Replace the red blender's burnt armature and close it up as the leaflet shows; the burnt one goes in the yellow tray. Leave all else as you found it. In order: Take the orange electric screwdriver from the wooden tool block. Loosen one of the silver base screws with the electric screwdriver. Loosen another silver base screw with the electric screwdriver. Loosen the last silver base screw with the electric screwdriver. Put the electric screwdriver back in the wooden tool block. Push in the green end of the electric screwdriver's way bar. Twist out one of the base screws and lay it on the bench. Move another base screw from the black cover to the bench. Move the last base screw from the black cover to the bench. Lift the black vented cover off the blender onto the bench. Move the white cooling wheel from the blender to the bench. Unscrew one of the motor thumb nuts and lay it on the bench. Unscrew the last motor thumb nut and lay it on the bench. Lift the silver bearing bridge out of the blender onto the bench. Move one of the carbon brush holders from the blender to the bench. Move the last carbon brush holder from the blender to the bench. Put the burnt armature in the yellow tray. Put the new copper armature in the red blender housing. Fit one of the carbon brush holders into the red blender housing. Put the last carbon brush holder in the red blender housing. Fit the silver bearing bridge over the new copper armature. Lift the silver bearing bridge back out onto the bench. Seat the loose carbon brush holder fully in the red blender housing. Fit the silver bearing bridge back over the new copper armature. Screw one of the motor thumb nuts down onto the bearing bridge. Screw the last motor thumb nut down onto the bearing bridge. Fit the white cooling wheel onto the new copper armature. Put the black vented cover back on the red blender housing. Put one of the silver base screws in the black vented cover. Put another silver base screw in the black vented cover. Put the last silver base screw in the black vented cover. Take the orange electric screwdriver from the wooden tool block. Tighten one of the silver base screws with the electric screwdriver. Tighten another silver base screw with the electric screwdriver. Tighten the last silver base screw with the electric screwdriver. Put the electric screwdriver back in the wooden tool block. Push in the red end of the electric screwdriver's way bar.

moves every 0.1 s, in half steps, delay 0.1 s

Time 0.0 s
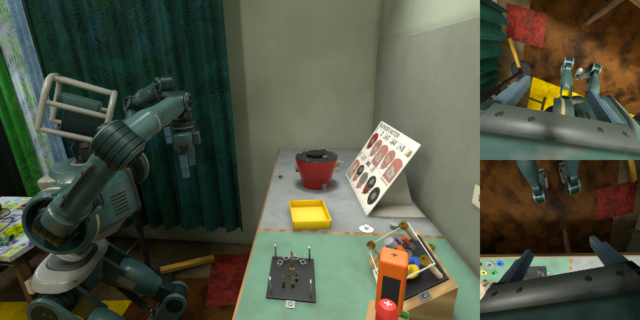C518 R454578461500600501500499600110e435536389 L426566526500600501500501400110e376534576

hold
R500498500 L500498500
R500490500e500490500 L500490500e500490500
R500478500e500478500 L500478500e500478500
R498466501e500466500 L500468500e500466500
R500460500e500460500 L500460500e500460500
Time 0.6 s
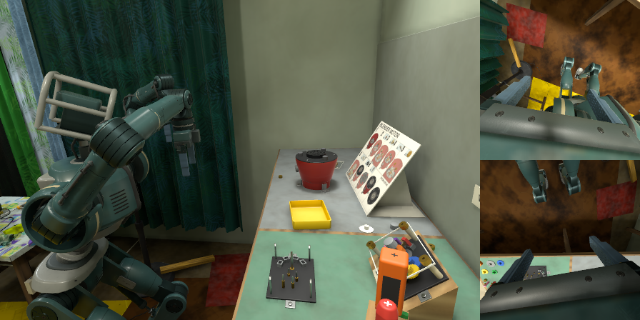C518 R454576461500600501500499600110e435534389 L427564526500600501500501400110e376532576

R500450500e498454501 L500450500e501454497
R500448500e498454501 L500448500e501454497
R500450500e498456501 L500452500e501456497
R500456500e500458500 L500456500e500458500
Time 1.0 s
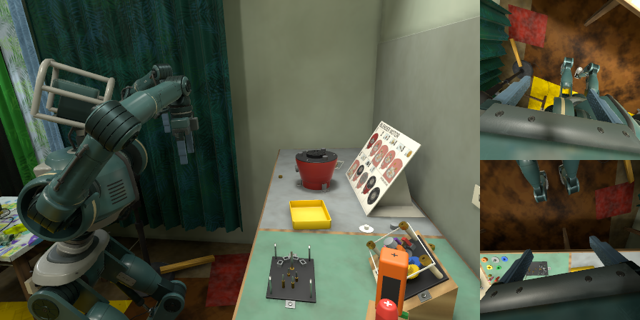C518 R454566461500600501500499600110e434525390 L426554526500600501500501400110e376523576

R500458500e500458500 L500458500e500458500
R500462500e502458499 L500460500e500458500
R500460500e500458500 L500458500e500458500
R500460500e502458499 L500458500e500458500
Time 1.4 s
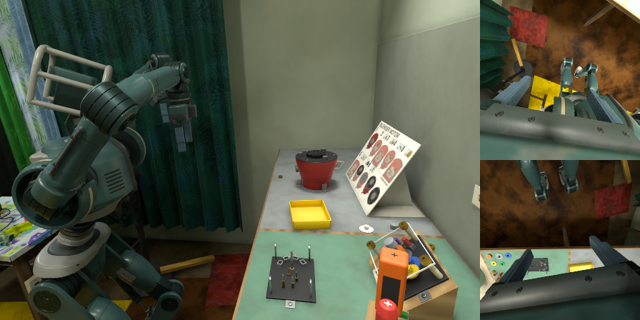C518 R454556461500600501500499600110e434516390 L426545526500600501500501400110e376514576

R500456500e500458500 L500458500e500458500
R500460500e500458500 L500460500e500458500
R500458500e500458500 L500458500e500458500
R500456500e500456500 L500456500e500456500
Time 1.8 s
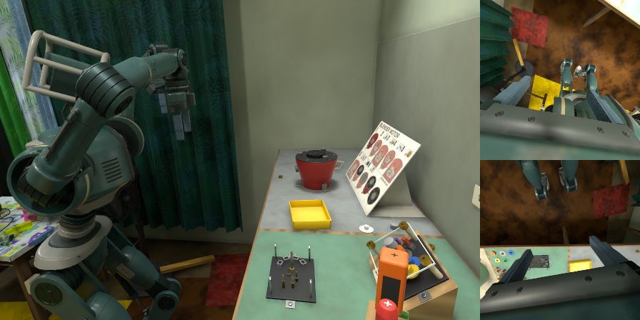C518 R454548461500600501500499600110e434507390 L426536526500600501500501400110e376505576

R500456500e500456500 L500456500e500456500
R500458500e500458500 L500458500e500456500
R500460500e500458500 L500460500e500458500
R500460500e500458500 L500460500e500458500
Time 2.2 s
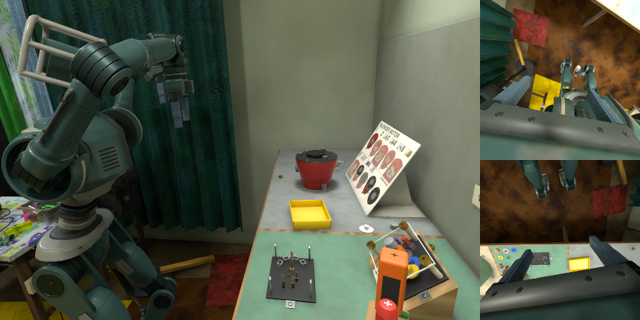C518 R454537461500600501500499600110e434496390 L426526526500600501500501400110e376494576

R500456500e500458500 L500456500e500458500
R500458500e500458500 L500458500e500458500
R500458500e500458500 L500458500e501458502
R500464500e502458499 L500464500e501460502
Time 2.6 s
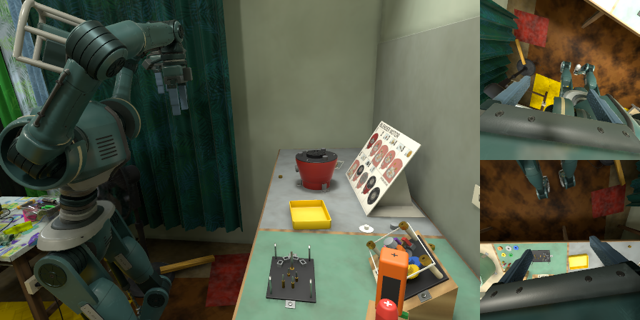C518 R454529461500600501500499600110e434489390 L426518526500600501500501400110e376487576

R500472500e503462498 L500472500e501462504
R500482500e503474498 L500482500e499474503
hold
hold
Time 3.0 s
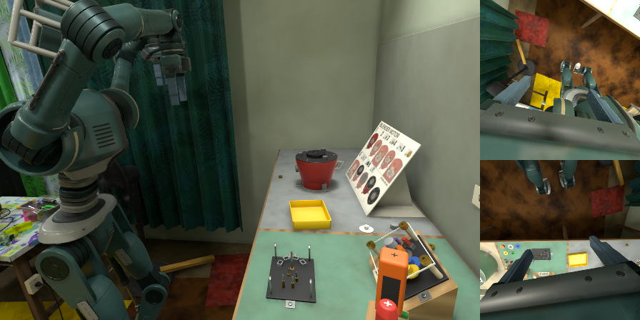C518 R454523461500600501500499600110e435482389 L426512526500600501500501400110e376479576

R503498493500502500488
R516494463500516500500
R532494429500532500476
R541502406500542500500e480510429
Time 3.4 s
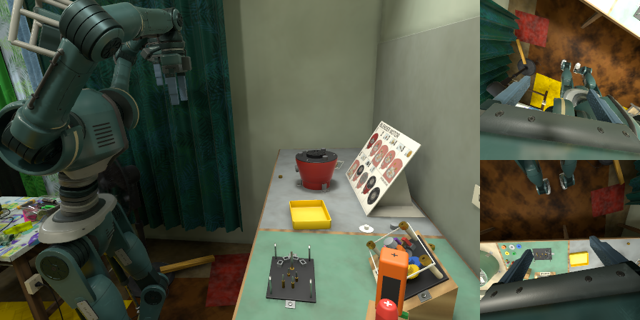C518 R456523458500600501504499600110e434482387 L426512527500600500500500400110e376479576

R543512398500546500465e476514427
R540516397500546500500e474518428
R536518399500544500471
R537520396499544498500
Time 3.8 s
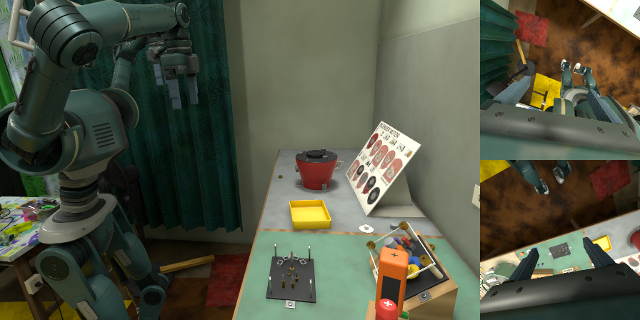C518 R464525437500600501535499594082e430485372 L426512526500600501500501400110e376479576

R535522398498544501500
R535522398498546501500e472524447
R533522397500546500500e470522451
R530522396499544498500
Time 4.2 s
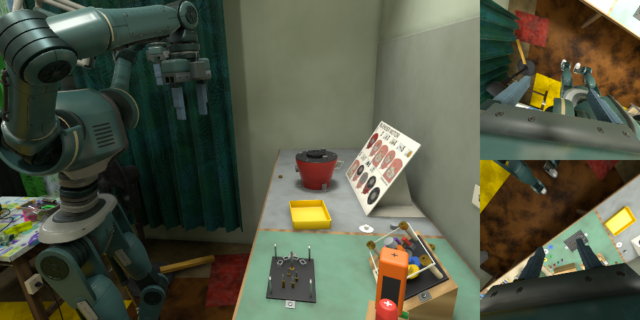C518 R471530416500600501564499577062e425491359 L426512526500600501500501400110e376479576

R527522396499544498500
R527524396498544501500
R524524395498546501500
R523526396500544500500e475522469
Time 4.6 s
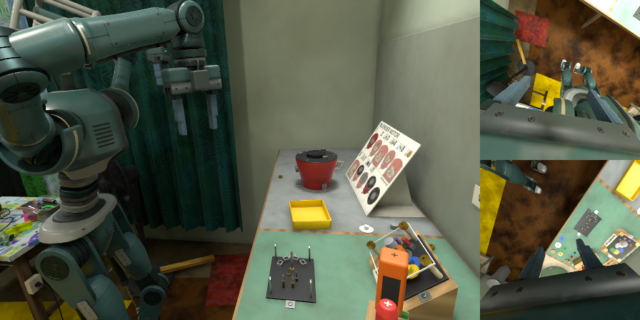C518 R478535391500600501587500549062e418499348 L426512526500600501500501400110e376479576

R522526395499544498500
R520526396499544498500
R518530397498544501500
R515534396498544501500
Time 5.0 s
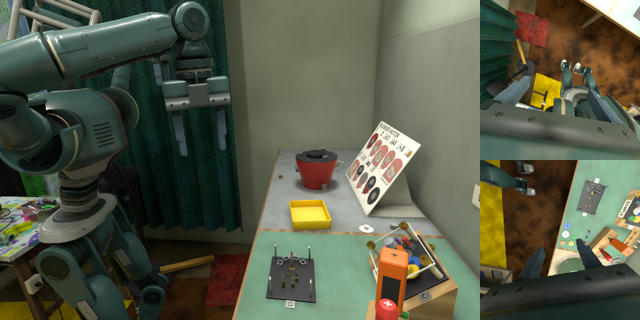C518 R481540371500600501597499522062e414503343 L426512526500600501500501400110e376479576

R514536397499544498500
R513538396499546498500e487518487
R511542397500546500500
R509544401500544500500
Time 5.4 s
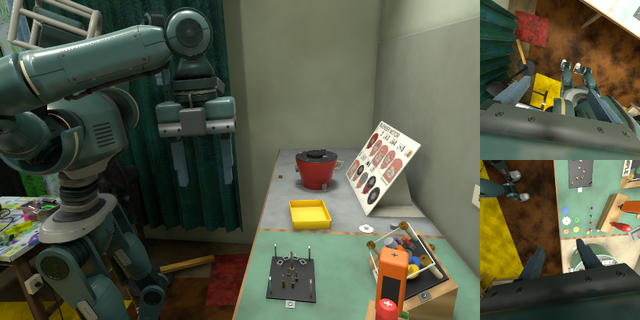C518 R484548349500600501599500490062e411508340 L426512526500600501500501400110e376479576

R508552406498544501500
R506562412497544499500
R506568426499542498500
R503566450499534498500
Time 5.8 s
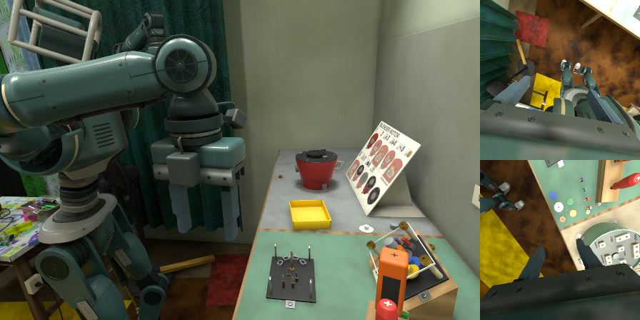C518 R485559329500600500591501458062e412513339 L426512526500600501500501400110e376479576

R501554473500526500500
R499532488500514500500
hold
hold
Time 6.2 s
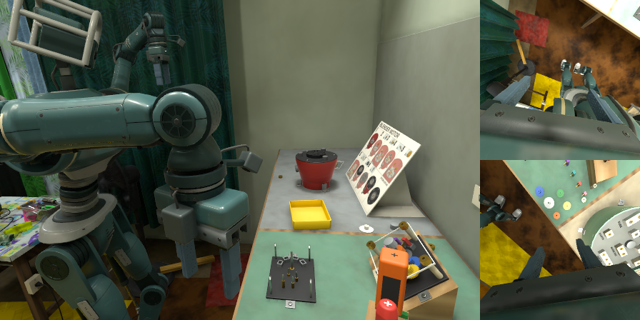C518 R486570322500600501581501441062e413517338 L426512526500600501500501400110e376479576

hold
hold
B501500500
B507501502
B519502507
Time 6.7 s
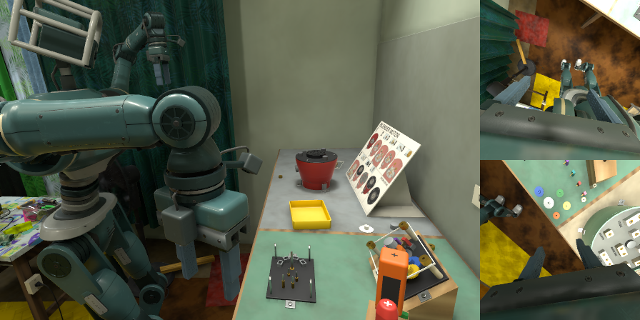C518 R486570322500600500581500441062e413517338 L426512526500600501500501400110e376479576

B534504512
B547506515
B556507518
B561508520
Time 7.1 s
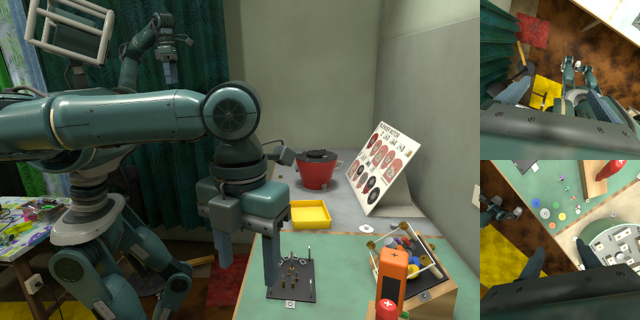C518 R502570327500600500583500444062e428517341 L437512530500600501503501400110e385479578

B563508521
B561508520
B555507518
B546506515
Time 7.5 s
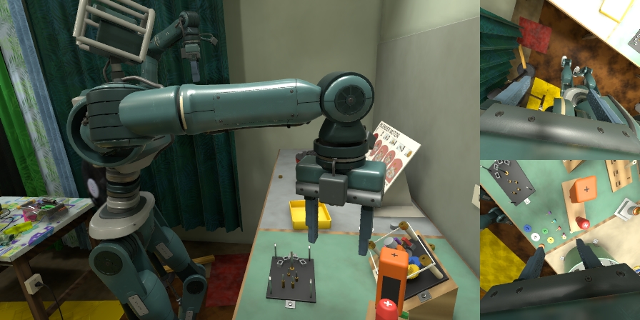C518 R536570339500600500586500449062e462517349 L459512538500600501509501400110e404479583

B535505512
B521503508
hold
hold
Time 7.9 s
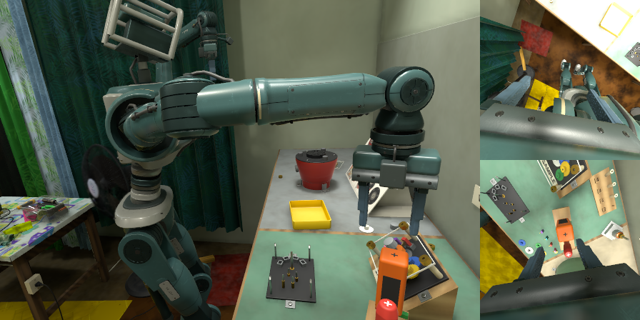C518 R557570348499600500588501452062e481517354 L473512544499600500513500401110e415479587

hold
hold
hold
hold
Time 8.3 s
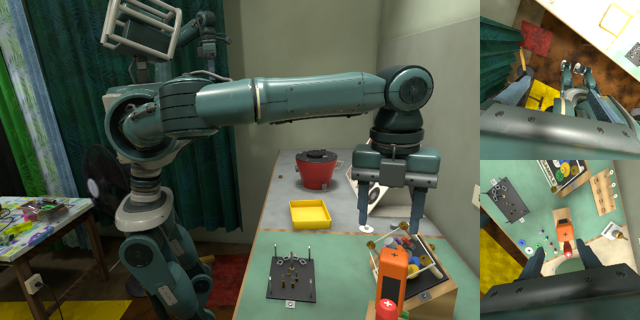C518 R556570348500600500588500452062e481517354 L471512543500600501513501401110e415479586

hold
R505522497500502500500
R514546496500504500500
R516558495500506500500e518528505
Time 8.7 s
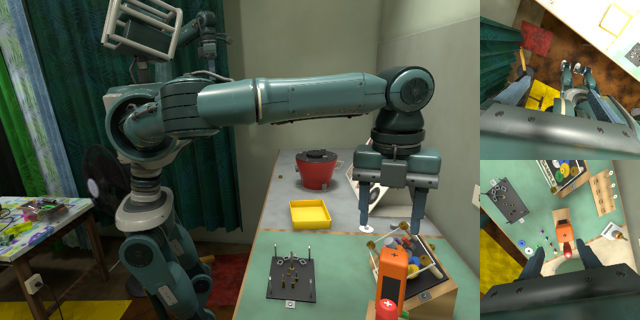C518 R556571348500600500588500452062e482517355 L471512543500600501513501401110e415479587

R514560496500506500500
R507566496
R502570499
R500576500
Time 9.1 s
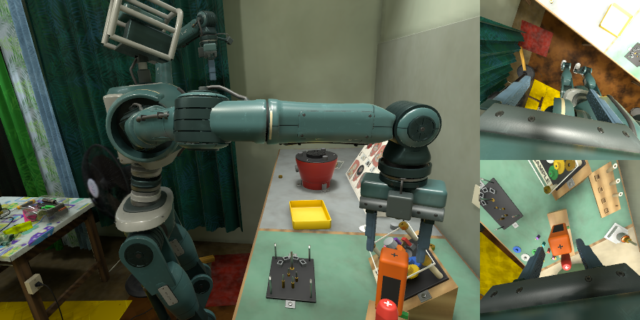C518 R559584347500600500586501449062e485523356 L472512543500600501513501401110e415480586

R500572500
R500560500
R501542502
R501522502
